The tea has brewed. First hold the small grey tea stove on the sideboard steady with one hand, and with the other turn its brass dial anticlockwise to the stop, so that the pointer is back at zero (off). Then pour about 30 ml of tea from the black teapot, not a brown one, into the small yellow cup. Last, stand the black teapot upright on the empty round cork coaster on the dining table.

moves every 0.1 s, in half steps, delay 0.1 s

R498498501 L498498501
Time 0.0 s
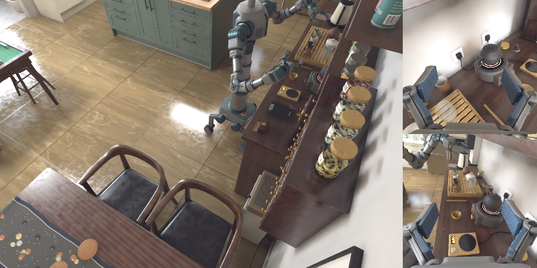C553 R648741571563509577577482439096e567791563 L727747689539525411409522466096e673790783

R498502501 L498502501
R498516501e486508492 L498516501e503524490
R498532501e479520488 L498532501e506546487
R498546499e480532490 L498544499e503556488
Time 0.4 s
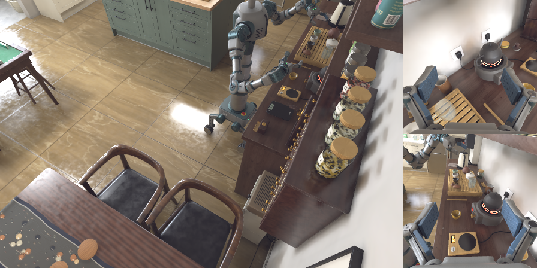C553 R648744571563509577577482439096e565792563 L727750689539525411409522466096e673792782

R498550499e481536495 L498550499e497556489
R496544501e487536496 L498544501e498552491
R496538501e491534495 L498536501e504544493
R498536501e491530493 L498534501e505542495
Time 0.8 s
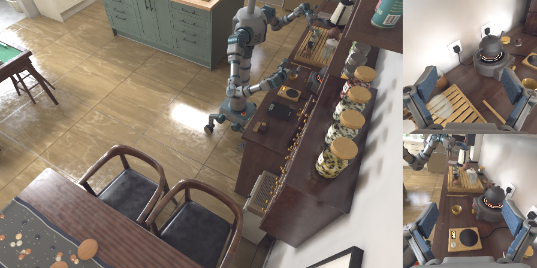C553 R648755571563509577577482439096e561800561 L727761689539525411409522466096e672805780

R498528501e493526490 L498528501e509538496
R498510501e497514489 L498512501e513524497
Re500502494
hold
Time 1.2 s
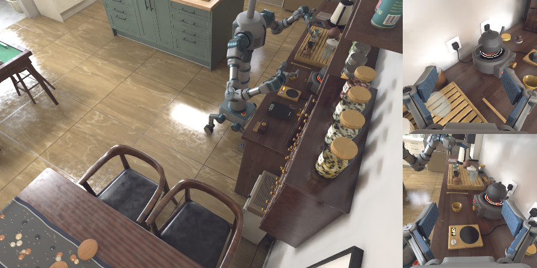C553 R648760570563509577577482439096e559805559 L727766689539525411409522466096e674813779

hold
hold
R509512511504506507500 L501506490503500503500
R521526521508510515500 L502514480509500505500
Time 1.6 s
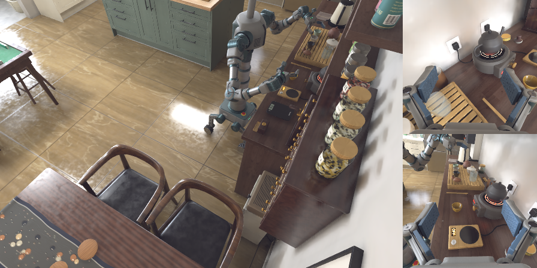C553 R648760571564509577577483438096e559805559 L727766688539525412409522466096e674812779

R528534527509514519500 L503518474511500505500
R531538531510518524500 L506520471512500508500
R532540534513518527500 L506524464514502508500
R532542534513518527500 L505526460516502509460
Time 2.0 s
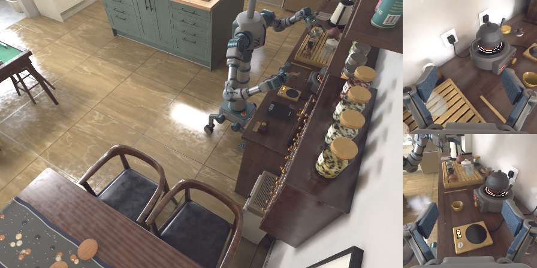C553 R655769577570515570571500429096e556806561 L729771682537535414407520468096e679807780

R534544533511520526500 L508528458516500511460
R534544533513520527500 L507528460518500511460
R534542534513518527500 L507528460518500509460
R532542534511518526500 L506528458518500509460
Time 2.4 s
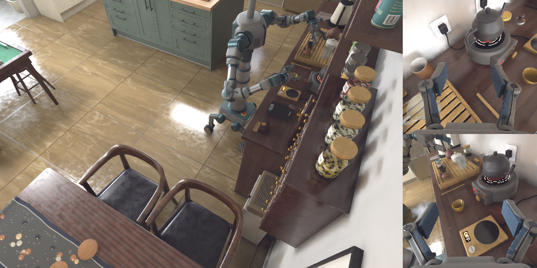C553 R664779584575522562558521421096e554806561 L731778672534549420406517471058e689797779

R533542532511520526500 L506528458518502511460
R534542533513520527460 L506528458516502511472
R534542533513520527460 L506528458516500511500
R533542532513520527460 L506528458518500509500
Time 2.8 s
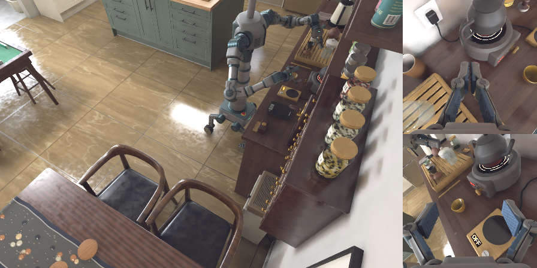C553 R672789592578532554540539417093e556806560 L732785663529562427404513474000e698794769

R532544534511518526460 L506526458518502509500
R534542534511518526475 L506526458516502511500
R532542534513520529500 L506528458516500511500
R532542534513520529500 L506528458518500509500
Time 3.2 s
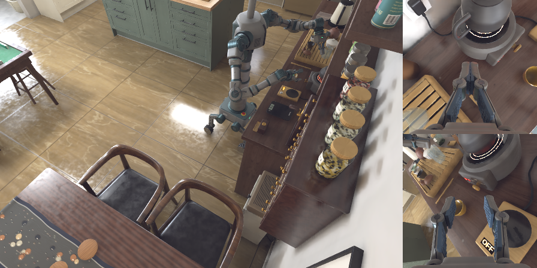C553 R680799599577544546519554418046e564808561 L735792653522573435403508476000e705795755

R532542534511518526500 L506526458518500509500
R533542532511518526500 L506526458516500509500
R533542532513518527500 L505526460516502509500
R532540534511518526500 L504524464514502508500
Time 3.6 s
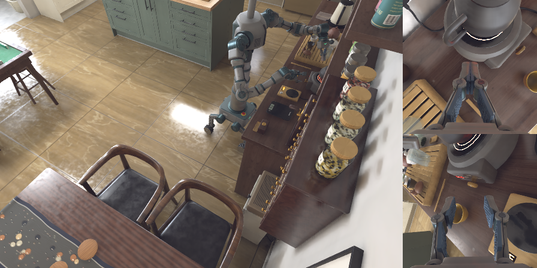C553 R688809606573555541495563423046e576812565 L736799644516583446403504477000e709795741

R530540533512518524500 L503520468512500508500
R529538531512518524500 L504516472511500505500
R523530527509514521500 L502514478511500505500
R517522519506512514500 L501510482509500505500
